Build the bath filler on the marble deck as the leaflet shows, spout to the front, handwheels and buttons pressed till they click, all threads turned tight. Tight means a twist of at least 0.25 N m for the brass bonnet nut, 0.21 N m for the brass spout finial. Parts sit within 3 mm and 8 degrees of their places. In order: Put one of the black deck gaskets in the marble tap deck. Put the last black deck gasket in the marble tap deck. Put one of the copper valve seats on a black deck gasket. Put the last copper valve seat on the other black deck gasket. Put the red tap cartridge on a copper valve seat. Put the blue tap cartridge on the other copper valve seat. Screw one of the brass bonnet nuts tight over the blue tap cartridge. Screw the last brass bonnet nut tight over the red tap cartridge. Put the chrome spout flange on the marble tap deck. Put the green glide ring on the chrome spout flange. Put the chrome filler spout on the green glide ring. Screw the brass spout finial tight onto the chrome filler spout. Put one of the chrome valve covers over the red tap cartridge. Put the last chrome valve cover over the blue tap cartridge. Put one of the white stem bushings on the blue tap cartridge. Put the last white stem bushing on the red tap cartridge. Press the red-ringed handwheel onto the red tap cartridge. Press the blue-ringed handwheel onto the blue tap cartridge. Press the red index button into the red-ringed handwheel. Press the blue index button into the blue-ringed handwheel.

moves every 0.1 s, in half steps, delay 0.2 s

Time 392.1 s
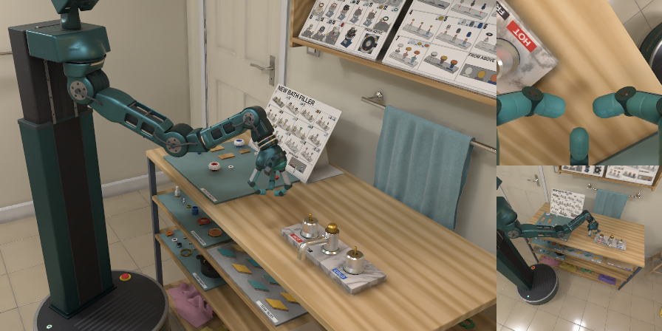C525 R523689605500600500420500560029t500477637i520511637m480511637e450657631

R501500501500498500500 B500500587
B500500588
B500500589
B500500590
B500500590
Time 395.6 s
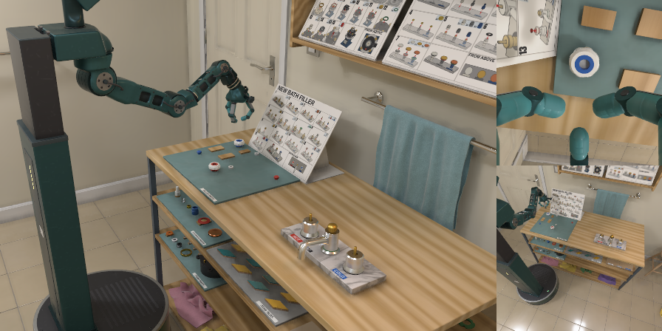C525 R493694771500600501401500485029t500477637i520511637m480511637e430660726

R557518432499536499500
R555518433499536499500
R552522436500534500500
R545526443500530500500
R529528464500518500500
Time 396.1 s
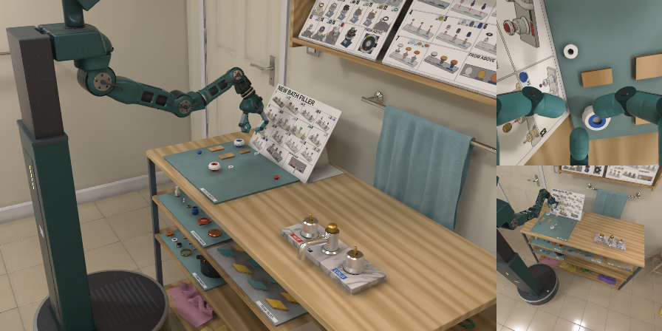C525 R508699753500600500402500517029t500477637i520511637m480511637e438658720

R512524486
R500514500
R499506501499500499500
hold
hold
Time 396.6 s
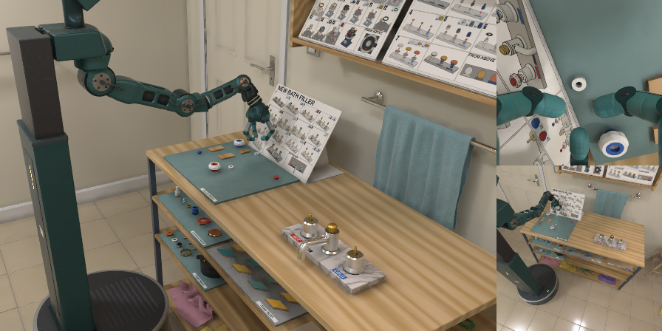C525 R513704747500600500404499528029t500477637i520511637m480511637e441655716

R501512501
R501528501
R500550500
R500562500
R500558500
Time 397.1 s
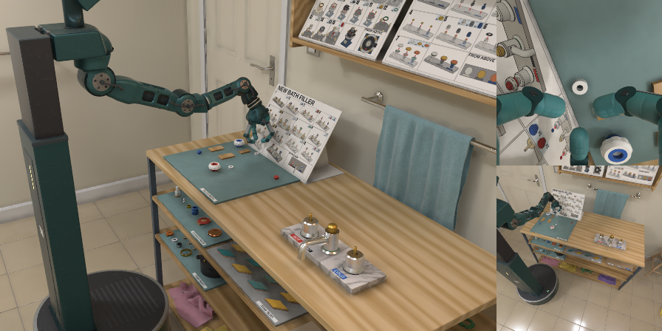C525 R513708747500600500404500528029t500477637i520511637m480511637e441655716

R500542500
R500528500
R500520500
hold
hold
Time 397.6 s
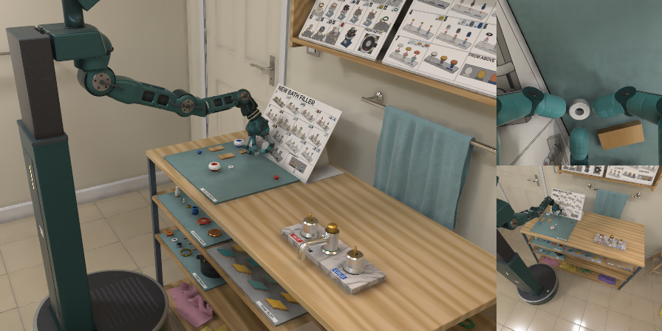C525 R513720747500600500404500528029t500477636i520511637m480511637e441656716

hold
Rt500503500i497499500m503499500
Rt500509500i493496500m507496500
Rt500501499i499499499m501499499
R500500500t500503499i496498498m504498498
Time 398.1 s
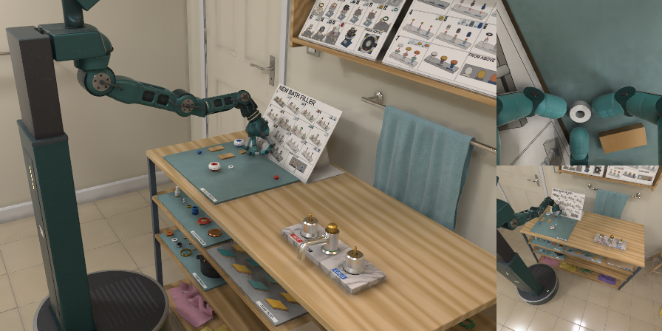C525 R513721747500600500404500528026t500479636i519511637m481511637e441655716

Rt500503498i495497497m505497497
Rt500503501i496498501m504498501
Rt500503501i497498501m503498501
Rt500499500i500500501m500500501
Rt500501498i497499497m503498497
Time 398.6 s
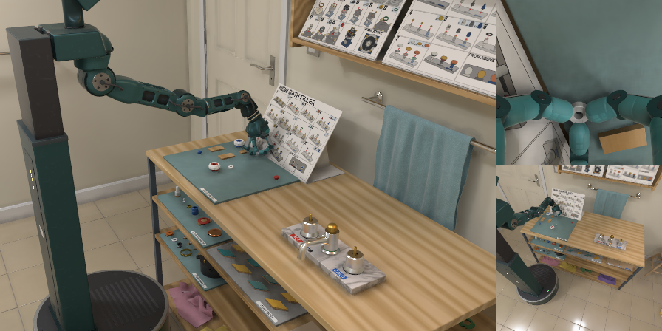C525 R513721747500600500404500528014t500484636i513508636m487508636e441655716

Rt500502497i496498496m504498496
hold
Rt500504499i495497498
Rm505497498
hold
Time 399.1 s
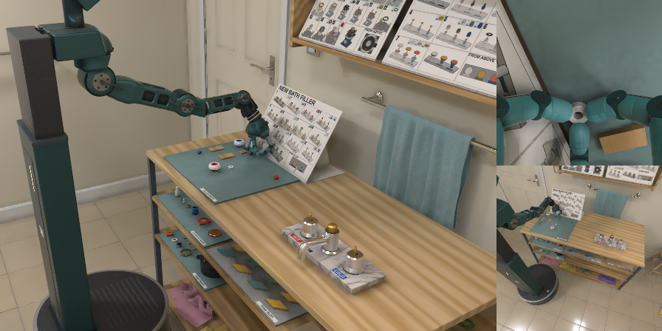C525 R513721747500600500404500528014t500484635i513508636m487508636e441655716

Rt500504498m505497497
R500500500
R500492500
R500482500
R500460500
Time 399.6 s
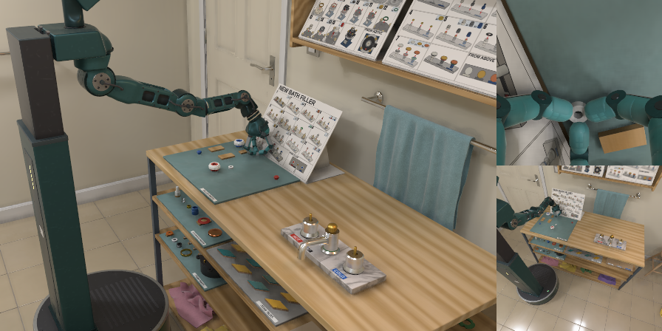C525 R513721747500600500404500528014t500484636i513507637m487507636e441655716

R500438500
R499414501500496500500
R497402506500492500500
R491412514500480500500
R487432524499468501500
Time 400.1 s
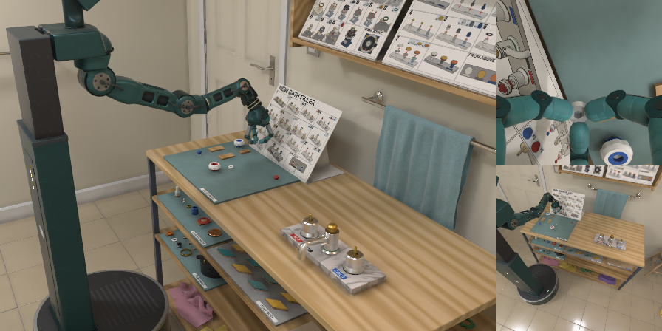C525 R513706747500600500404500526014t500484636i513507637m487507636e441656716

R482458528499462501500
R484474529500460500500
R484486526501460501500
R485488528501462501500
R485490525500466500500
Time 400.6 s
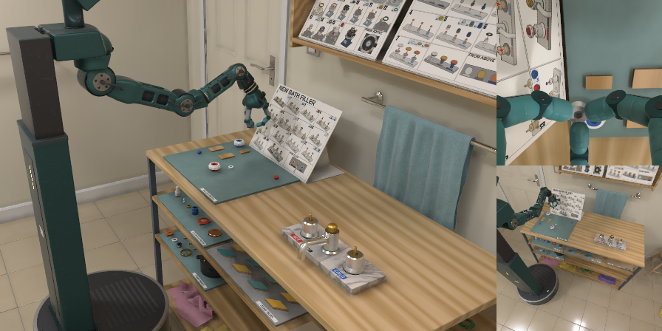C525 R509692754500600500400500497014t500484636i513507637m487507636e440656718

R488492520500472500500
R494494511501484501500
hold
R500500500
hold
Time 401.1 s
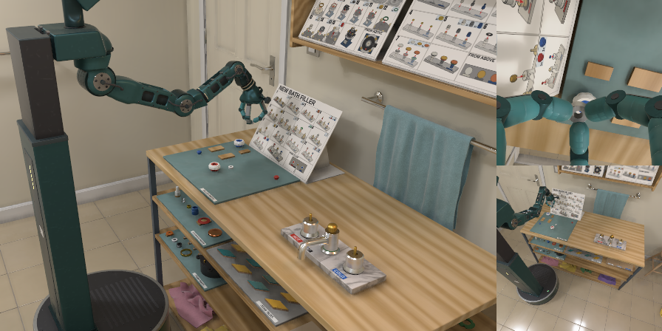C525 R506690759500600500404500474014t500484636i513507637m487507636e439656719

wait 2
R501500499 B500500499
B500500495
B500500488
B500500479
R500500497 B500500472
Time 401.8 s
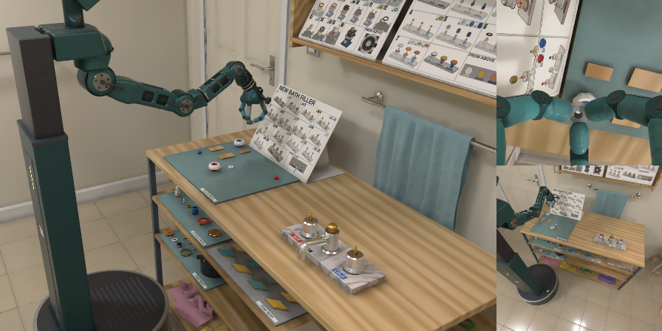C525 R507690758500600500403500474014t500484636i513507637m487507636e439656718

B500500466
B500500460
Rt500504497i495497496m504498497 B500500453
R501500499 B500500447
B500500442
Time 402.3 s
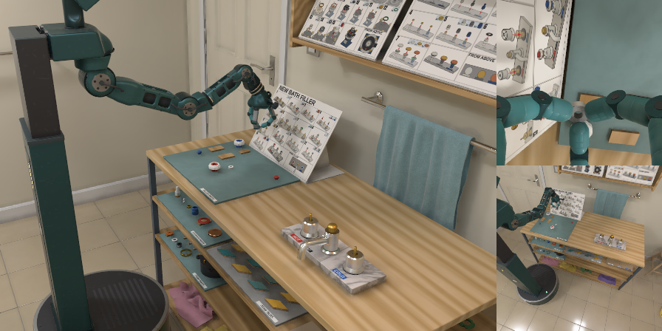C525 R516690742500600500401500484014t500484636i513507637m487507636e445656709

B500500437
B500500432
R499498499 B500500427
B500500423
B500500420
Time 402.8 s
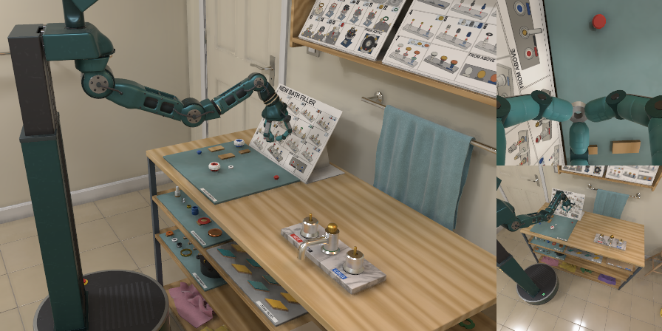C525 R529690706500600501400500506014t500484636i513507636m487508636e453656690

B500500417
R501500499 B500500415
B500500413
B500500412
B500500411
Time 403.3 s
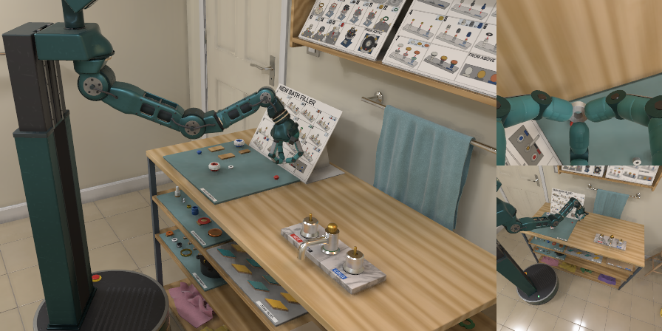C525 R534690655500600501406500534014t500484636i513507636m487508636e456656662

B500500410
B500500409
B500500411
B500500413
R499500501 B500500415
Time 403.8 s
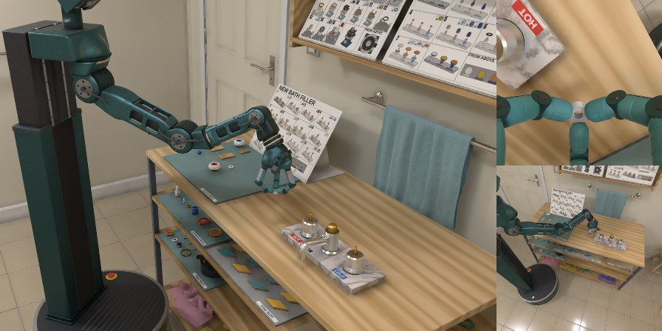C525 R523690600500600501422500562014t500484636i513507636m487508636e451656631

B500500418
B500500421
B500500424
B500500428
R501500501499500501500 B500500434
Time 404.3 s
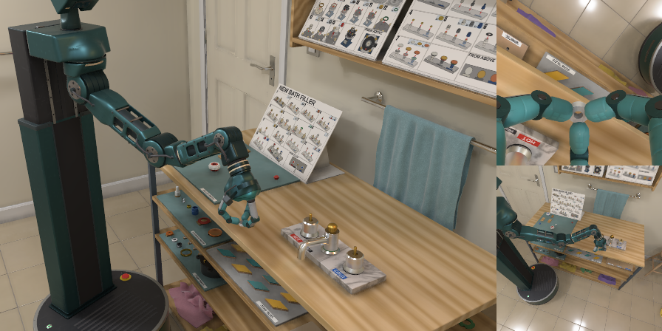C525 R497690554500600501444500583014t500484636i513507636m487508636e437656605

B500500438
B500500444
B500500449
B500500455
B500500461
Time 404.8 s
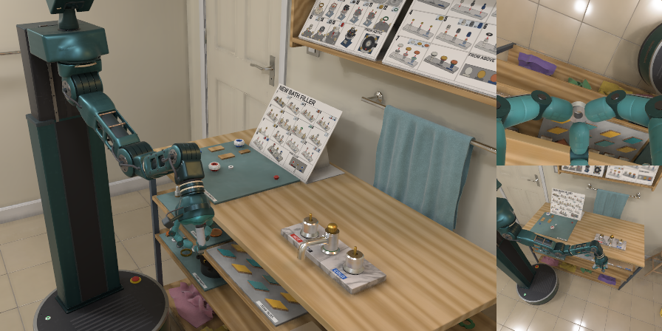C525 R468690525500600500465500594014t500484636i513507636m487508636e421656588

R501500501 B500500468
B500500475
B500500482
R503500503 B500500489
B501500496
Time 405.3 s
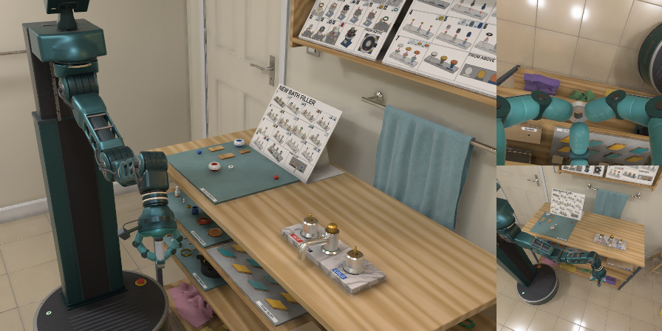C525 R448690511500600500477500597014t500484636i513507636m487508636e411656580

B506500500
B516500501
Rt500505496m503498498 B528500501
B539500501
B549500501
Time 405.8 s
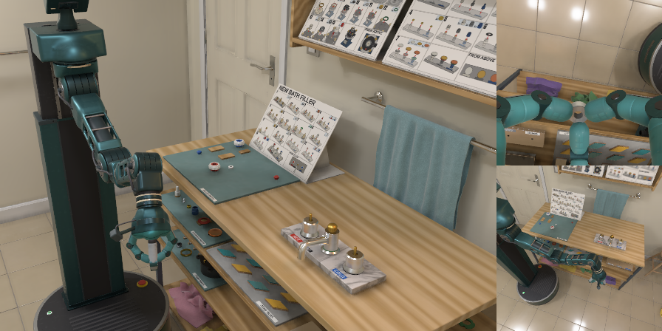C525 R447690508500600500479500598014t500484636i513507636m487508636e411657577

B557500501
B563500501
B567500502
B570500502
B571500502
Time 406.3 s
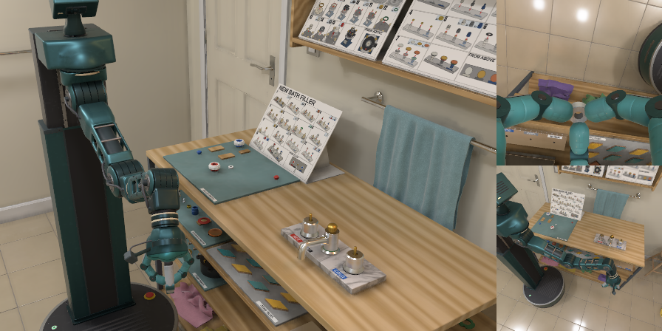C525 R460690486500600500479500598014t500484636i513507636m487508636e424657555

B570500501
B566500501
B561500501
R499496501 B554500501
B545500501
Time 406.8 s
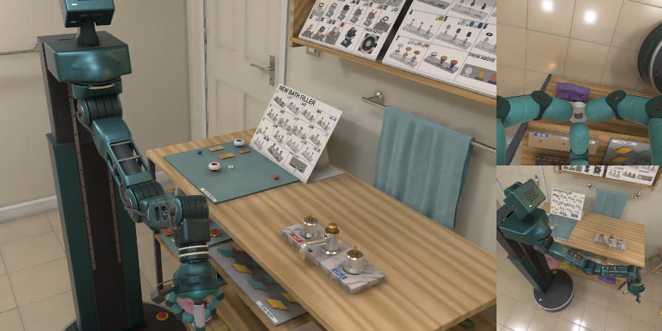C525 R479690455500600500478500598014t500484636i513507636m487508636e443656524

B535500501
B524500501
R498496504499500499500 B513500500
B503500503
B499500511
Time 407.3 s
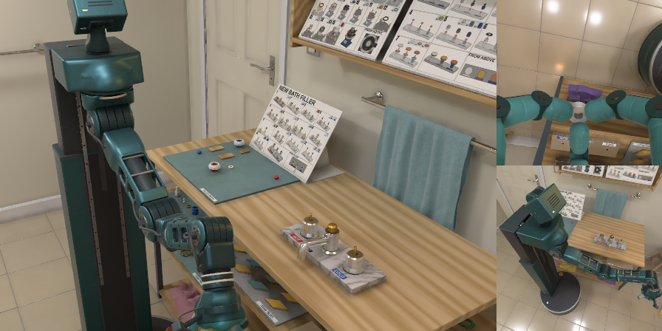C525 R491690436500600500478499598014t500484636i513507636m487508636e454656506

B499500524
R501500501 B500500536
B500500547
R504502502 B500500557
B500500566
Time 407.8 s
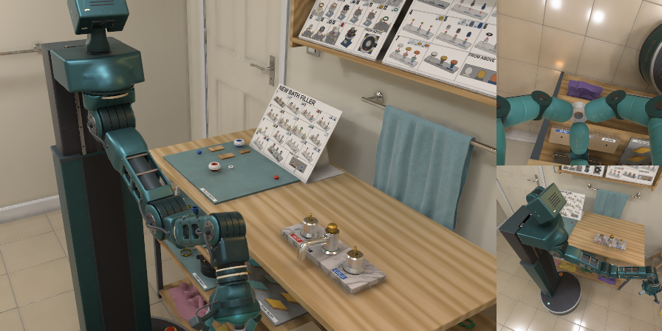C525 R500690442500600500472500596014t500484636i513507636m487508636e459657508

R501498504 B500500573
B500500578
B500500580
B500500582
B500500582
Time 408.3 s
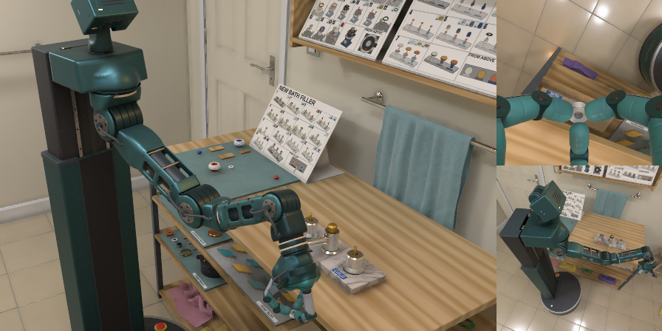C525 R532690469500600500450500587014t500484636i513507636m487508636e476657524

B500500580
B500500576
B500500570
B500500563
B500500553
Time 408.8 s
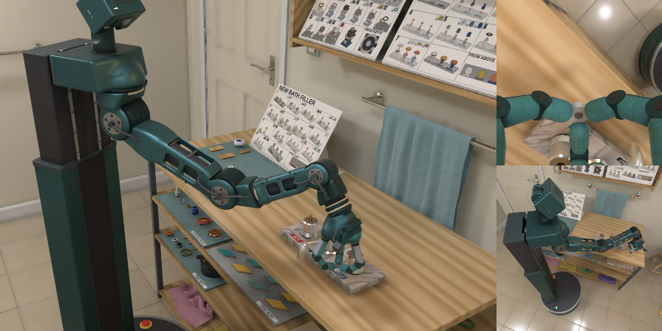C525 R561690512500600500428500569014t500484636i513507636m487508636e491657548

B500500543
R499500499 B500500531
R499500496 B500500519
hold
R499500496
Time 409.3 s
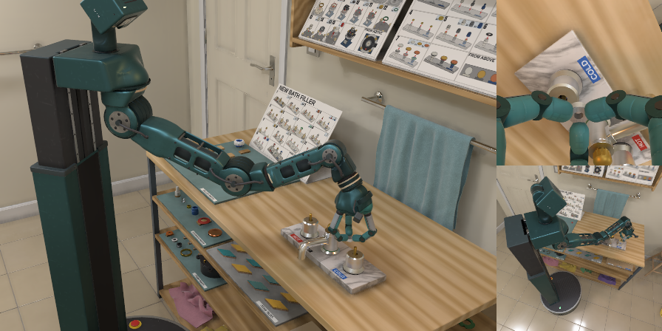C525 R572690541500600500416500555014t500484636i513507636m487508636e497657565

hold
hold
hold
R501500501
R508500503
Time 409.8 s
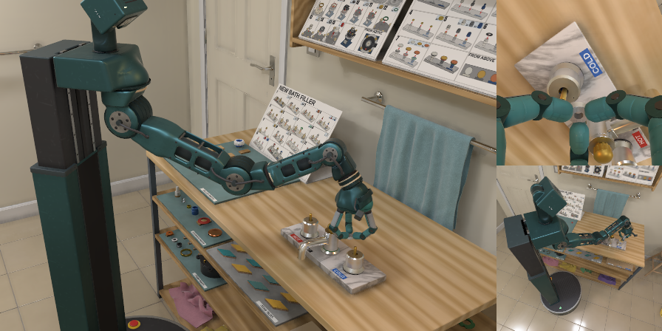C525 R572690543500600500416500554014t500484636i513507636m487508636e497657566

R517500509500498500500
R524504513t500504497i494498496m504498498
R528510515500496500500i494498496
R520514509i494498496
R508512503t500503498i496499497m503499498
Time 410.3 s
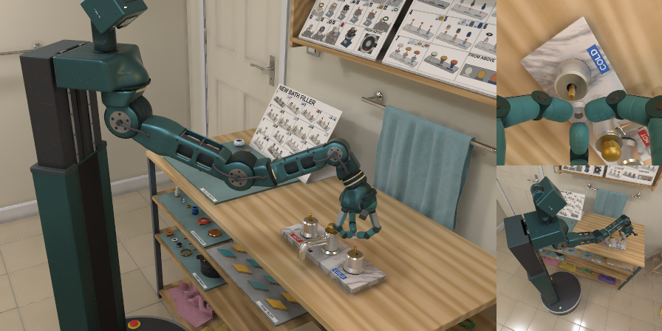C525 R576691545500600500415500553014t500484636i513507636m487508637e499654567

Ri496499497
R500502500i496499497
Ri496499497
Ri496499498
Ri496499498
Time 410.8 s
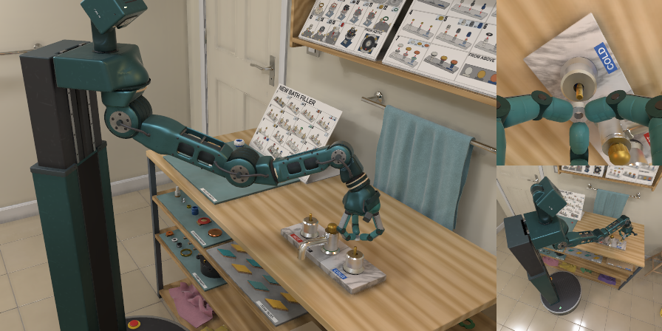C525 R578693545500600500415500552014t500484636i513507636m487508637e500651567

Ri496499498
R499508499i496499497
R497524500i496499497m503498498
R497534500i496499497
R499534501i496499498
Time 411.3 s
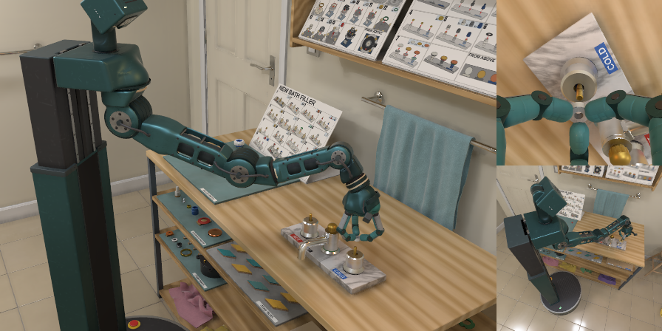C525 R578694545500600500415500552014t500484636i513507636m487508637e500652567

R500530500i495499498m504498498
R500530500i495499498
R500528500i495499498
R500524500i495499497
R500516500t500502499i498499499m502499499
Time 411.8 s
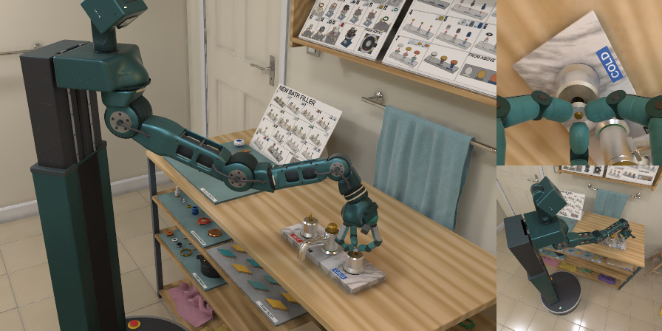C525 R577702546500600500415500552014t500484636i513507636m487508637e499655568

Rt500501500i500500499m500500499
Rt500499500i501501500m499501500
R500500500t500498500i502501500m498501500
Rt500497499i503502500m497502500
Rt500495500i504503500m496503500
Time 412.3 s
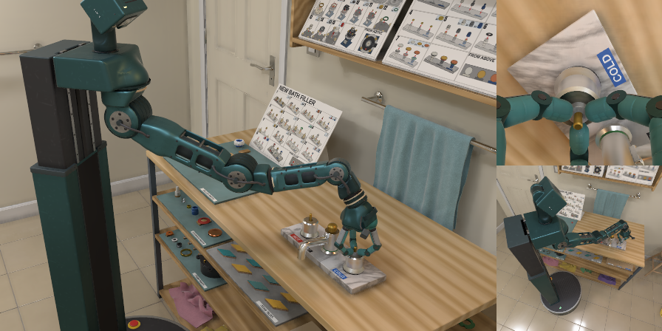C525 R577705546500600500415500552015t500484636i513508636m486508636e498656568

hold
Rt500498501
hold
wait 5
R500482500t500498500i502501500m498501500
R499462501
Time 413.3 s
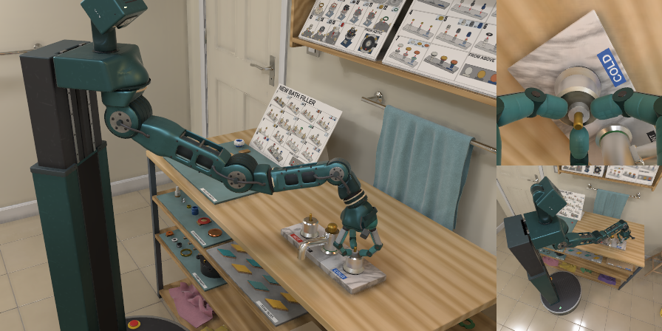C525 R577705545500600500415500552025t500479637i518510636m482511637e498656568

R496434510500498500500
R485422525500496500500
R470440556500492500500
R456474584500488503500
R447498601500486503500
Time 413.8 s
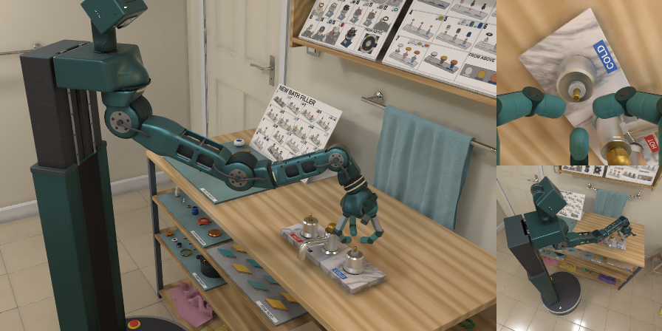C525 R576693548501600500414501551029t500477636i520511636m480512637e499655568

R445504602500484503500
R444510600501482501500
R444510600501482501500
R444510600500482503500
R445508602500482503500
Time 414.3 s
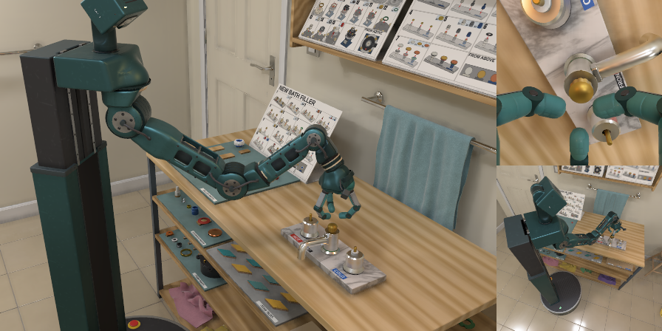C525 R564690571501600500408501540029t500477636i520511636m480512637e492669580

R444508603500480503500
R445508602501478501500
R447508601501478501500
R445508599501478501500
R445508599500478503500
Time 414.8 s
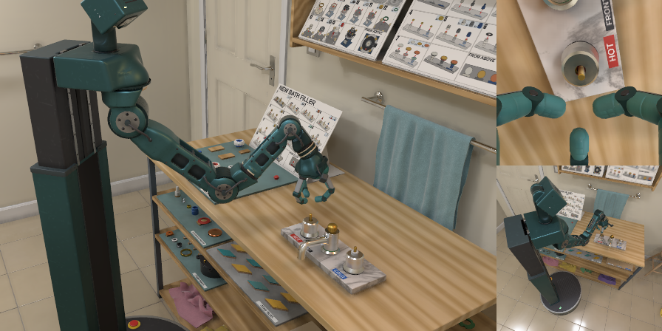C525 R549692598501600500403501523029t500477636i520511636m480512637e483679594

R447508601501476501500
R447506601500476500500
R445508599500474500500
R444506600501474501500
R447506601501474501500
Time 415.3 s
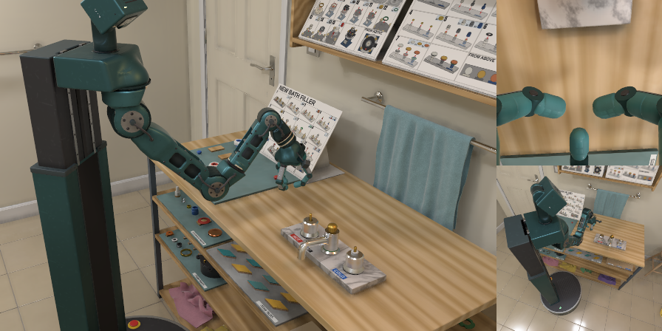C525 R535694624500600500400500503029t500477636i520511636m480512637e475684606

R447508601501476501500
R447508601500476500500
R445506599500476500500
R445506602501476501500
R445506599501476501500
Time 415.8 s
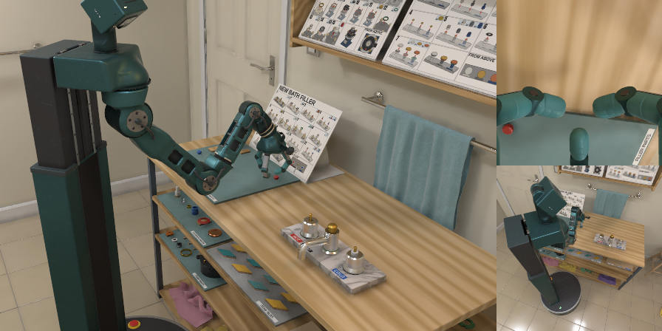C525 R521696650500600499402500480029t500477636i520511636m480512637e467685618

R445506599501476501500
R447506601501476499500
R447506601501478499500
R445506602501478501500
R445506602501480501500
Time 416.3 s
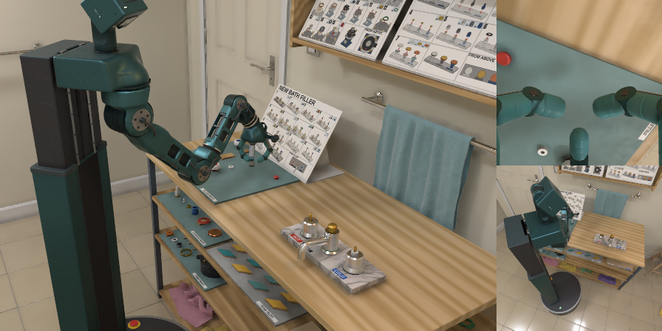C525 R507698676500600499409500459029t500477636i520511636m480512637e459682629

R445508599503480500500
R447508598501480499500
R450510592501482499500
R456514581503486500500
R472522549503492500500
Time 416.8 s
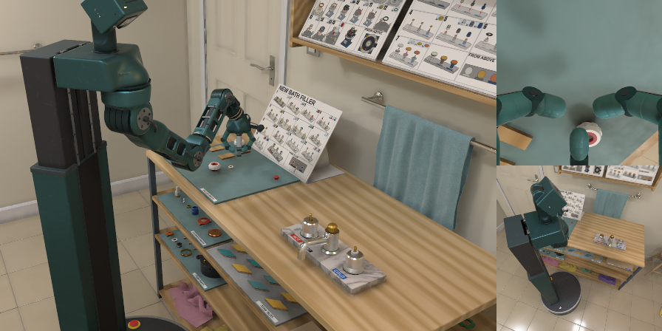C525 R493700702500600499418499443029t500477636i520511636m480512637e452675642

R490524518
R501516501
R501506499
R501500499500500500500
hold
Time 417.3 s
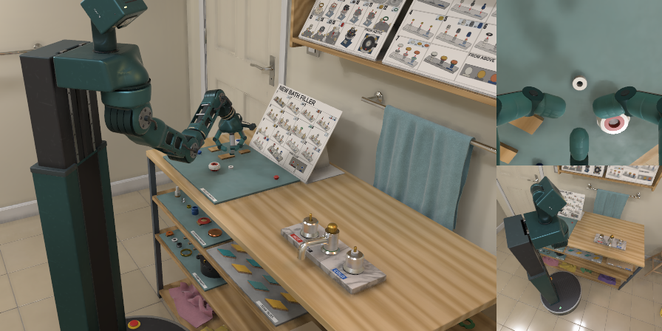C525 R487704713500600500422500438029t500477636i520511636m480512637e449672646

hold
R500514500
R500530500
R499550499
R499562499
